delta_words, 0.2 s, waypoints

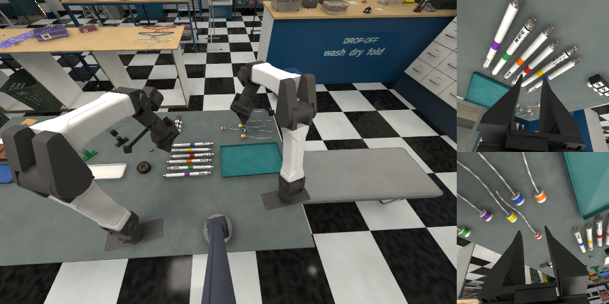R 84 540 570, -32 95 -1, -27 -10 -96, 36. L -260 518 383, 31 94 10, -48 7 87, 31. Camera 1454, 0 82 57, 100 0 0

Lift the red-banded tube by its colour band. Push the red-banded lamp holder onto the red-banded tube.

R left 30 away 10 tipaway 1 ccw 6 tipleft 2 L right 30 down 10 away 10 tipaway 2 cw 8 tipright 1
